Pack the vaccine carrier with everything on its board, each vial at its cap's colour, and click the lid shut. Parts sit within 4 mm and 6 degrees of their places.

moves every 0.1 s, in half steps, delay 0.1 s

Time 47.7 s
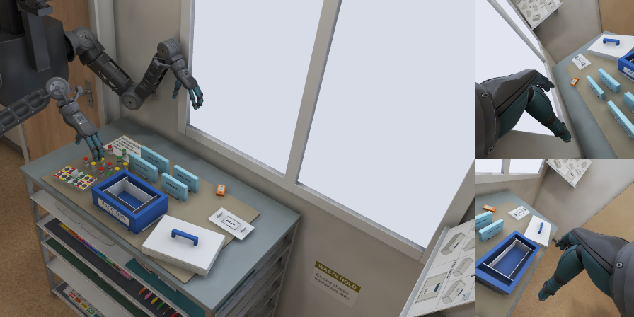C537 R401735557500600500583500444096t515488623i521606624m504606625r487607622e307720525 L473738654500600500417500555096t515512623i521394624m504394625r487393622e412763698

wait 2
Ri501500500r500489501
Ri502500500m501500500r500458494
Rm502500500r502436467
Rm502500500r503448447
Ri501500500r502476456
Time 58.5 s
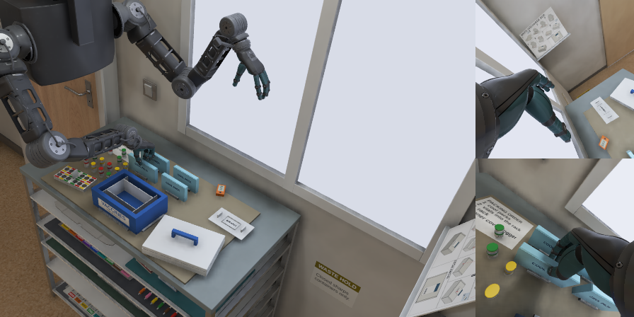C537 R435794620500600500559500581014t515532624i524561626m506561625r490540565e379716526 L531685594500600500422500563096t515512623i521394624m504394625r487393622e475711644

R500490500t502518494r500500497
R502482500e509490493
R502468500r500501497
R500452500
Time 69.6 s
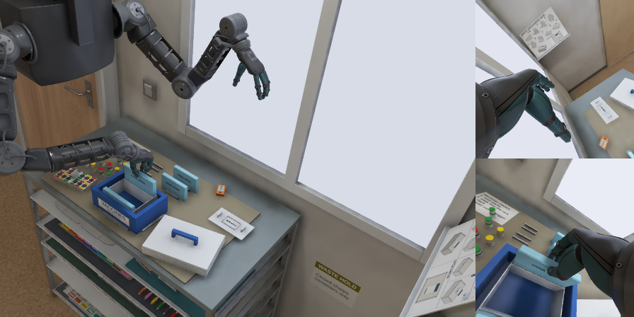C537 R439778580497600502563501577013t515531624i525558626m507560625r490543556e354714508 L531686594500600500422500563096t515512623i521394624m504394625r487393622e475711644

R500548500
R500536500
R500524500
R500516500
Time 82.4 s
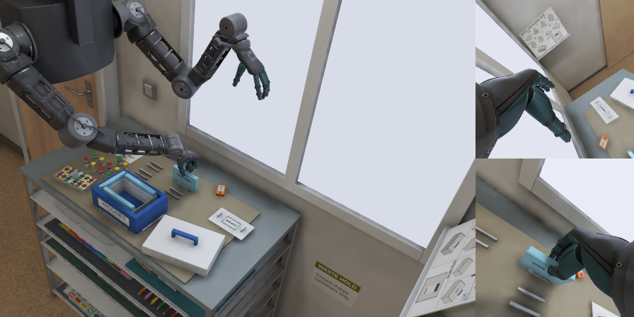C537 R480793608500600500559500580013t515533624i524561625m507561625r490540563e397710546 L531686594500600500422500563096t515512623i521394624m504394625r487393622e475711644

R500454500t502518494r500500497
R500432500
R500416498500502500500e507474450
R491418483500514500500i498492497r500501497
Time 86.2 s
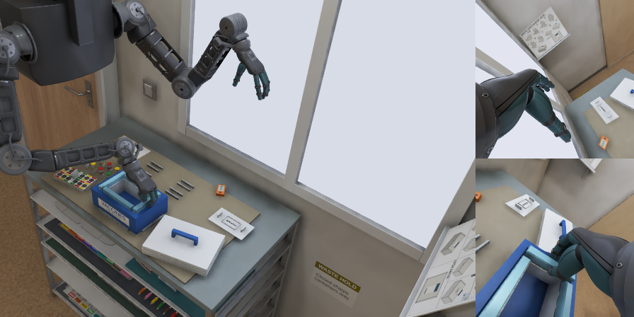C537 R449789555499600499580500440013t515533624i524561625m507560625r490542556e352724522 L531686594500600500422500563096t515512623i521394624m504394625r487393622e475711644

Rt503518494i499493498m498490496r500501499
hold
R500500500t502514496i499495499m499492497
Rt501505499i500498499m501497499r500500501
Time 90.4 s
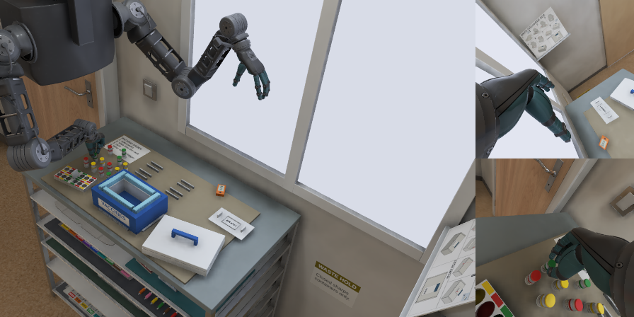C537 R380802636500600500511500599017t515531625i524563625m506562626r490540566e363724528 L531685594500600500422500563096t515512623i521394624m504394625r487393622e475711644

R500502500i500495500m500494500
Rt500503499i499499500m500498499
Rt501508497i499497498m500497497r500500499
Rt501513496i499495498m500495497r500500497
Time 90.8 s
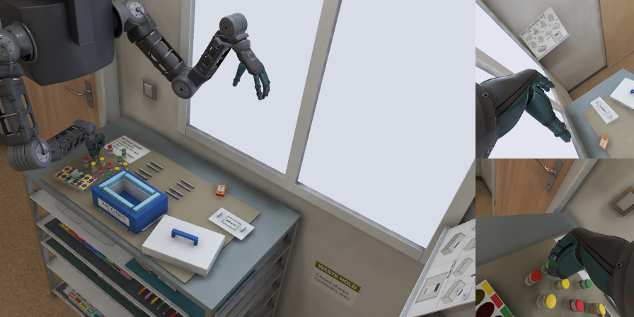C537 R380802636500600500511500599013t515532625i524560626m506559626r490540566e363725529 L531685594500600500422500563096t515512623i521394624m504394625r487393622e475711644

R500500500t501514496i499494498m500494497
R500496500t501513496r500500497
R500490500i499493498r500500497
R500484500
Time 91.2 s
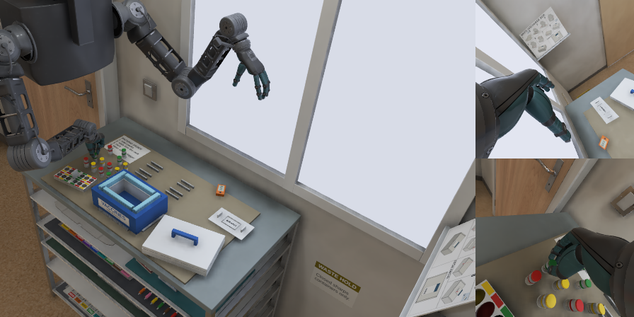C537 R379802636500600500511500599011t515534624i524561626m506559625r490540562e363724528 L531686594500600500422500563096t515512623i521394624m504394625r487393622e475711644

R500466500r500500497
R500446498
R497430490r500501497
R488426477
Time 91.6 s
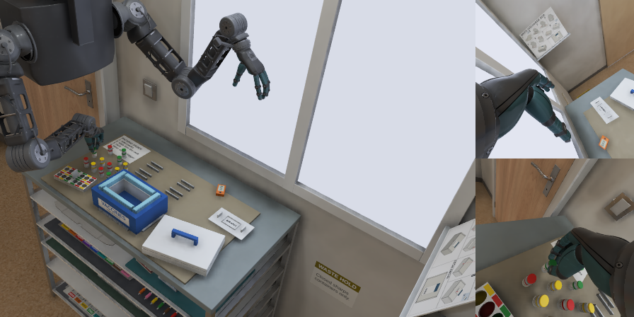C537 R379793636500600500511500599011t516534624i525560625m506559625r490540559e363723526 L531685594500600500422500563096t515512623i521394624m504394625r487393622e475711644

R474448447502500500500
R459478417r500501498
R448496401504500499500
R446500401e438440412
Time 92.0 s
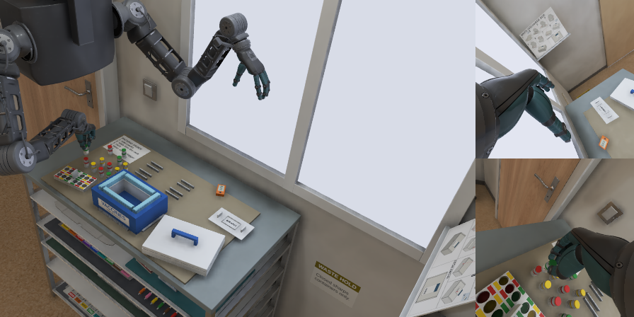C537 R373784623500600501511499599011t516534624i525560625m506559625r490542557e357718514 L531686594500600500422500563096t515512623i521394624m504394625r487393622e475711644

R448502401502500500500e442432422
R454506408502500500500e441434434
R466516434e448456461
R482524464e462484488
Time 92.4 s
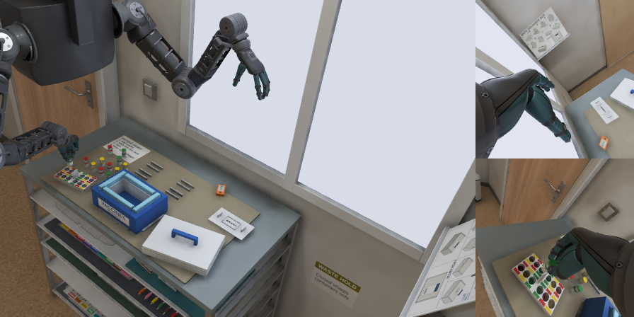C537 R362785603501600503511497599011t516534624i525560625m506559625r490542556e344704497 L531686594500600500422500563096t515512623i521394624m504394625r487393622e475711644

R494518489
hold
R500502500
hold
hold
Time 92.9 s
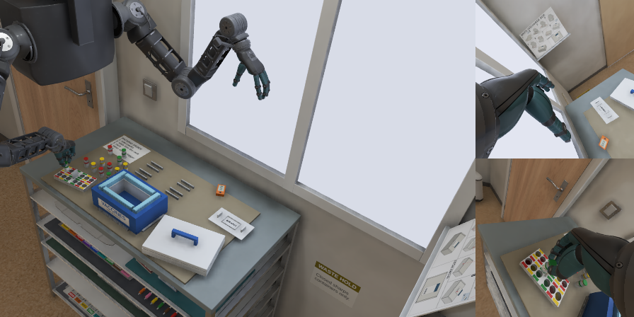C537 R361788600501600503511497599011t516534624i525560625m506559625r490542556e339702496 L531685594500600500422500563096t515512623i521394624m504394625r487393622e475711644

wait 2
R504512501500500502500
R506526501499500504500
R506540499
R500546500
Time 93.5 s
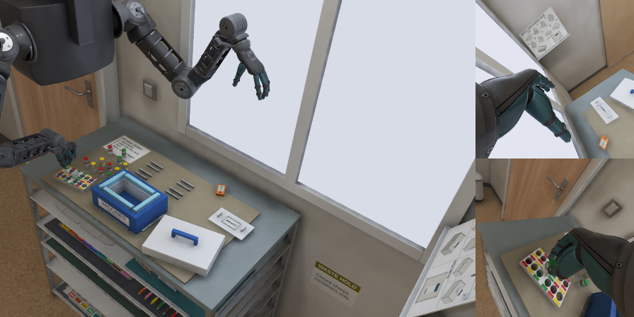C537 R362791600499600503511497599011t516534624i525560625m506559625r490542556e341703497 L531685594500600500422500563096t515512623i521394624m504394625r487393622e475711644

R498540500
R500530500
R502522500
R500516500
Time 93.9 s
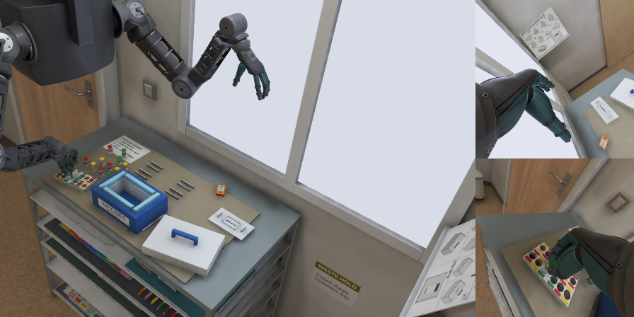C537 R362799600499600503511497599011t516534624i525560625m506559625r490542556e343706499 L531685594500600500422500563096t515512623i521394624m504394625r487393622e475711644

R498508500
hold
hold
hold
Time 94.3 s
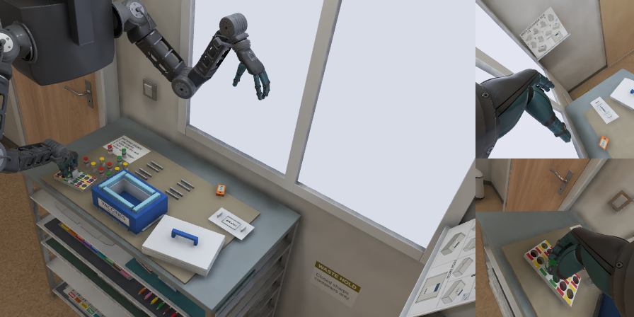C537 R362801600499600503511498599011t516534624i525560625m506559625r490542556e343707500 L531685594500600500422500563096t515512623i521394624m504394625r487393622e475711644

hold
Rt501509497i498494498m500495498r500501500
R500498500t500503499i499498499m500498499
R500496500t500499500i500501500m500501500r500499500
R500492500t500497500i501504500m500504500r500499500
R502474500t500496500i501505500m500505500
R504456501500502500500t500499500i500502500m500503500r500499502
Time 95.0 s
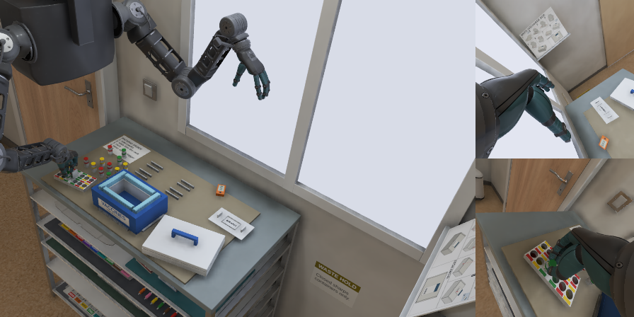C537 R362800600499600503511497599015t515532624i525562626m506561626r490542556e343707500 L531685594500600500422500563096t515512623i521394624m504394625r487393622e475711644

R522462515498510500500t500495500i499505500m500506500r500499505
R546480535498520500500r500499505
R574494562500534500500r500499506
R597502576498544500500r500500505
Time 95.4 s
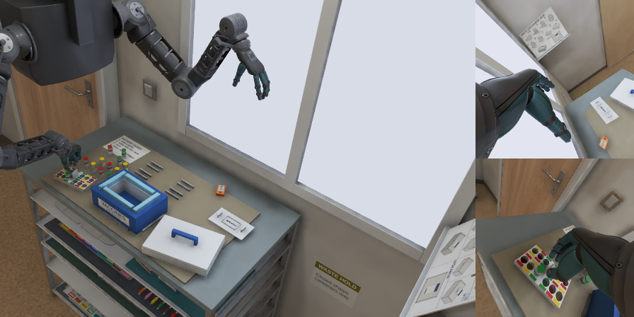C537 R367793604499600502518498598025t515527624i524567625m506567625r490541560e340708501 L531686594500600500422500563096t515512623i521394624m504394625r487393622e475711644

R606506583498548500500r500500504e504576590
R610508584498548498500
R608508583498548498500r500500501
R601508580498546498500r500500501
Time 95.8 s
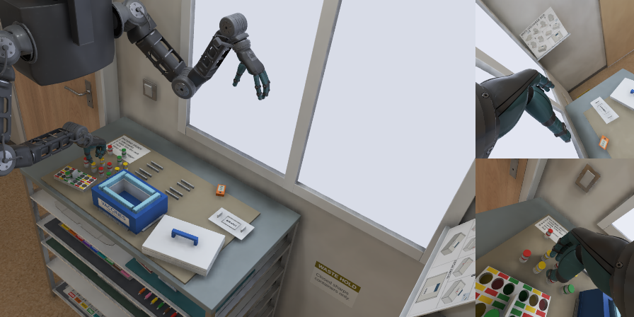C537 R388794620499600501550500587028t515526624i524568625m506568625r490540565e341723519 L531685594500600500422500563096t515512623i521394624m504394625r487393622e475711644

R580506563498536498500
R553504541498524498500
R525502518500512498500
hold
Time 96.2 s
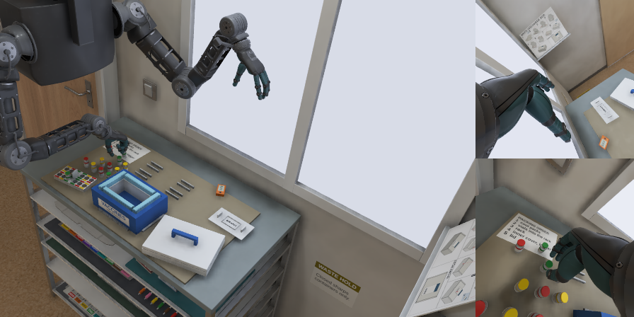C537 R405796633499600500571501570028t515526624i524568625m506569625r490540566e343732539 L531685594500600500422500563096t515512623i521394624m504394625r487393622e475711644

R502500500500500498500
hold
R500500500
hold
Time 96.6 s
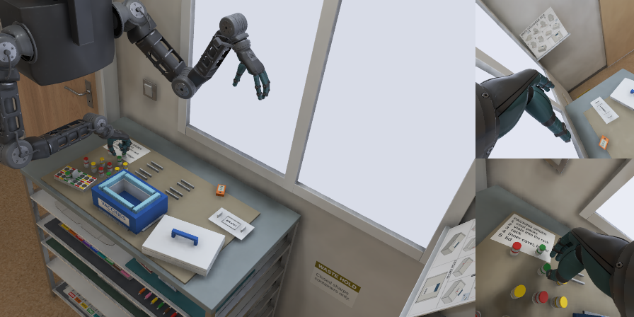C537 R406796634500600500572500569028t515526624i524568625m506568625r490540566e343732540 L531686594500600500422500563096t515512623i521394624m504394625r487393622e475711644

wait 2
R500520500e506500499
R500536498t500505500i500495500m500495500
R500534498
R498522500i500495500m500495500
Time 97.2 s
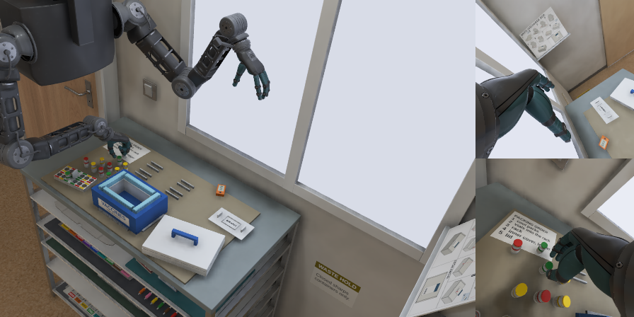C537 R406799634500600500572500569026t515526624i524568625m506568625r490540566e343732540 L531686594500600500422500563096t515512623i521394624m504394625r487393622e475711644

R500512500t500504500i500495500m500495500
R500506500t500504500i500495500m500495500
Rt500504500i500494500m500495500
R500502502t500499500i500499500
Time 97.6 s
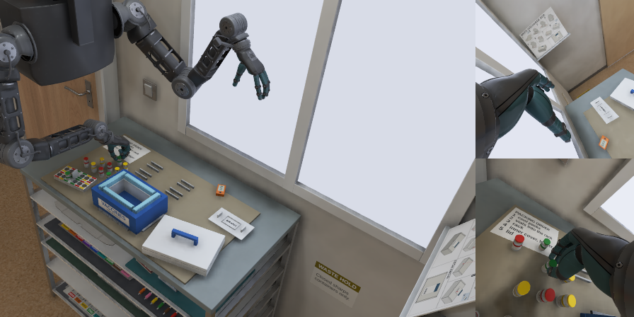C537 R406803634500600500572500569015t515531624i524561626m506561626r490540566e343732541 L531685594500600500422500563096t515512623i521394624m504394625r487393622e475711644

Rt500505499i499498499m500498499
R500500500t501510497i499496498m500497498r500500497
R498498498t501515495i499494498m500495497
R500496500t501513496r500500497
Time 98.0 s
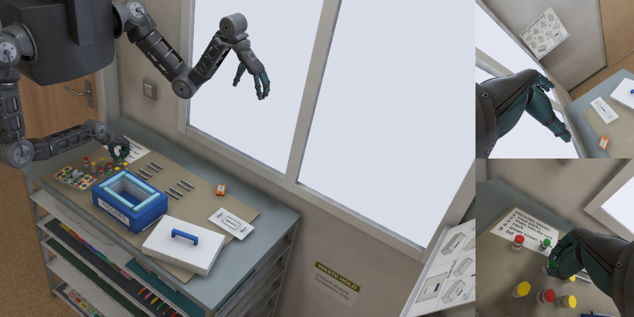C537 R406803634500600500572500569013t515532625i524560625m506559625r490540565e343733541 L531685594500600500422500563096t515512623i521394624m504394625r487393622e475711644

R500492500t501513496i499493498m500494498r500500497
R500482500
R500460498r500500497
R495440495m499494497r500501497
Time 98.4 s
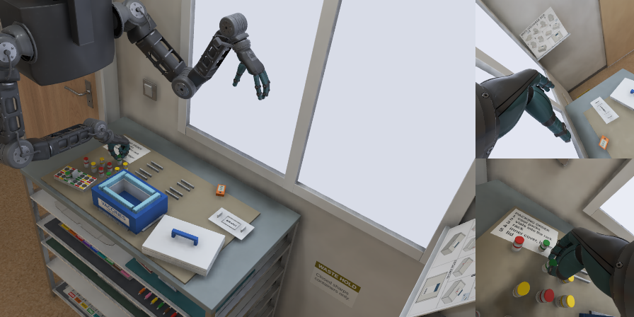C537 R406801634500600500572500569011t515533624i524560625m507559625r490540561e343732541 L531685594500600500422500563096t515512623i521394624m504394625r487393622e475711644

R476428475
R452430451r500501497e460478437
R430454428500500500500e439466420
R419482417502500500500e423456417
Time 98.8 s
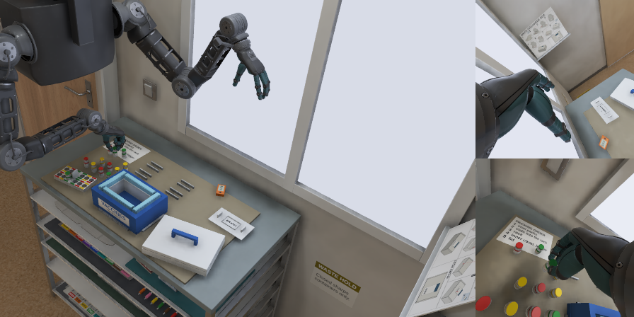C537 R401787629500600500572500569011t515533624i524560625m506559625r490541558e338730533 L531685594500600500422500563096t515512623i521394624m504394625r487393622e475711644

R412498412m500495498r500501499e415444418
R413500410502500500500
R414502412
R417508418502500502500
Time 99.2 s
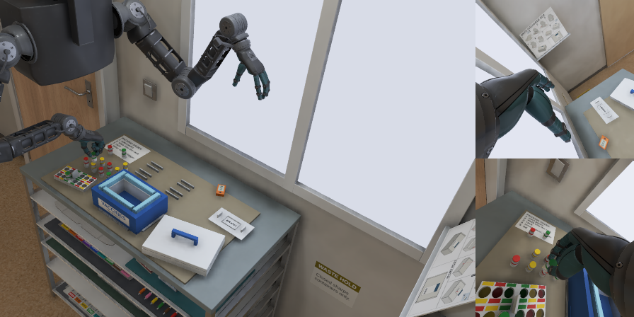C537 R383784611501600502572498569011t515533624i524560625m506559625r490542556e321718516 L531685594500600500422500563096t515512623i521394624m504394625r487393622e475711644

R438518439
R464524461
R483518484
hold
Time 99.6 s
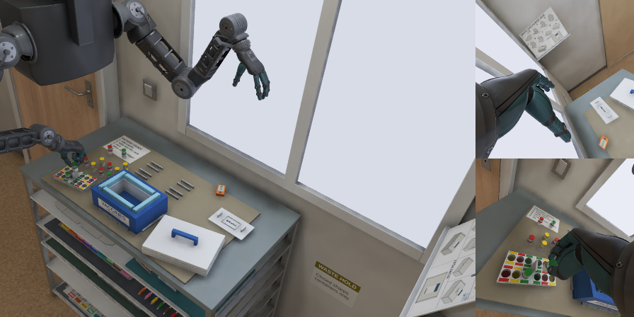C537 R370787598500600503572498569011t515533624i524560625m506559625r490543556e308705507 L531686594500600500422500563096t515512623i521394624m504394625r487393622e475711644

R500500500
hold
hold
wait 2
R502514500498500502500
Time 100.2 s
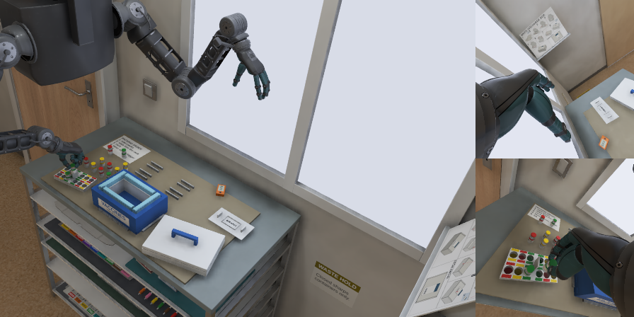C537 R369788596500600503572498569011t515533624i524560625m506559625r490543556e308705507 L531685594500600500422500563096t515512623i521394624m504394625r487393622e475711644

R502530500495500507500
R502544500
R500546500
R500540498
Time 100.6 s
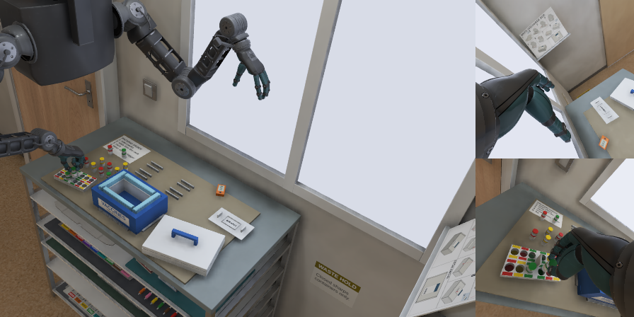C537 R369794596497600501572502569011t515533624i524560625m506559625r490543556e310708508 L531685594500600500422500563096t515512623i521394624m504394625r487393622e475711644

R500530500
R500522500
R500516500
R500508500
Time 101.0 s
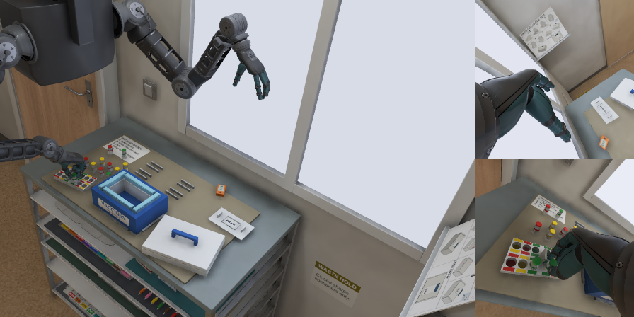C537 R369801596497600500572502569011t515533624i524560625m506559625r490543556e311710510 L531685594500600500422500563096t515512623i521394624m504394625r487393622e475711644

hold
hold
R500500500i498492497r500501499
Rt501509497i498494498m500496498
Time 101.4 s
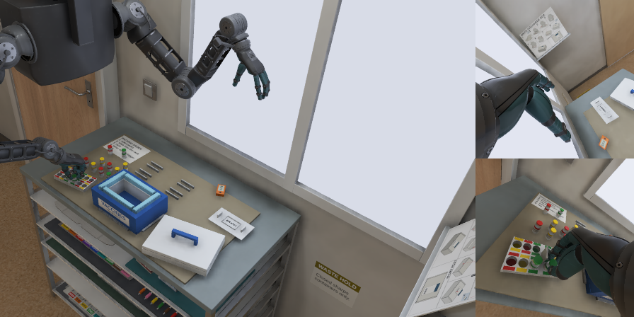C537 R369802596497600500572502569011t515533624i524560625m506559625r490543556e311711511 L531686594500600500422500563096t515512623i521394624m504394625r487393622e475711644

Rt500503499i499498499m500499499r499500500
R500498500t500499500i500501500m500501500r500499501
R500496500t500497500i501504500m500503500
R500492500t500496500i501505500m500505500
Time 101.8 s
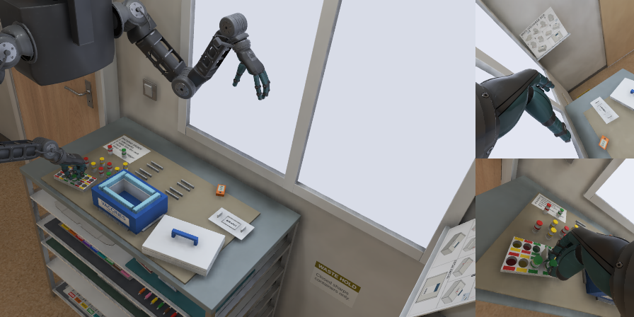C537 R369802596497600500572502569012t515532624i524560625m506559625r489543556e311710511 L531686594500600500422500563096t515512623i521394624m504394625r487393622e475711644

R500474500t500495500i500507500m500507500r500499504e504490487
R503456504500498500500t500495500i499506500m500507500r500498506e505486483
R513462518500488500500t500497500r500498506e524502488
R525480543500474500500r500499505
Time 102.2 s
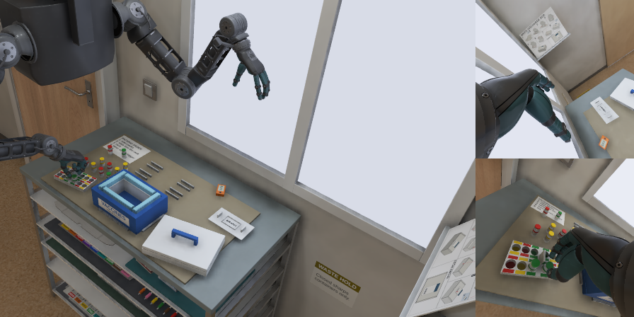C537 R370796596497600501572502570025t515527624i524567625m506567625r490541560e312709509 L531685594500600500422500563096t515512623i521394624m504394625r487393622e475711644

R548494574502454498500r500500504
R561502598501438496500
R567508605499432496500
R560508600500436498500
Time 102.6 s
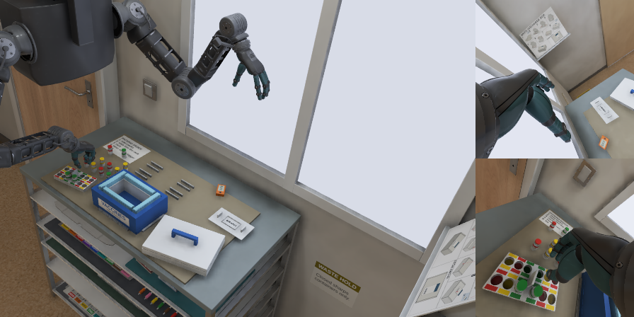C537 R378794611499600500547500588028t515525624i524569625m506569625r490540565e333717511 L531686594500600500422500563096t515512623i521394624m504394625r487393622e475711644

R546506576502452500500
R530504548502470500500e601494537
R514502522500486500500e551494518
hold
